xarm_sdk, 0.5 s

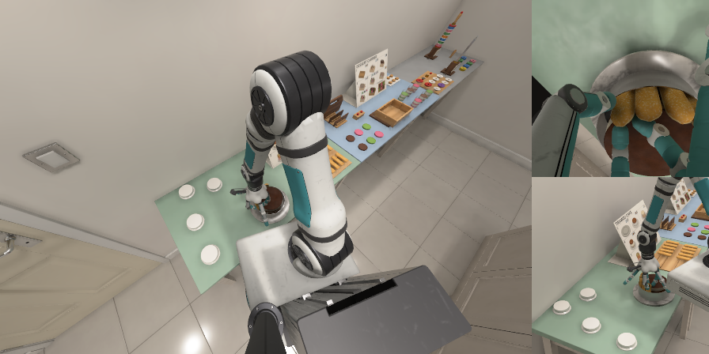R 352 91 99, -12 -1 -99, 36 -93 -3, 25, tips 0 -21 147, 111 -36 131, 12 17 146, -12 16 147, -107 -35 134. Base. Camera 8 166 888, 51 -17 -84, -31 -95 0
arm.set_servo_cartesian([351.8, 91.4, 98.8, -178.3, 6.5, 21.5])
arm.set_gripper_position(136)
arm.move_thumb(0.0, -20.7, 146.6)
arm.move_index(110.6, -35.8, 131.4)
arm.move_middle(12.4, 16.8, 146.1)
arm.move_ring(-12.0, 16.4, 146.8)
arm.move_little(-107.2, -34.6, 134.4)
base.move(0.0, 0.0, 0.0)

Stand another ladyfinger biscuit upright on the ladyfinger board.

arm.set_servo_cartesian([350.9, 89.9, 99.0, -178.3, 6.5, 21.5])
arm.set_gripper_position(138)
arm.move_thumb(0.0, -21.3, 146.6)
arm.move_index(113.8, -36.9, 128.2)
arm.move_middle(12.8, 16.7, 146.1)
arm.move_ring(-12.2, 16.5, 146.8)
arm.move_little(-112.5, -36.2, 129.2)
base.move(0.0, 0.1, 0.0)
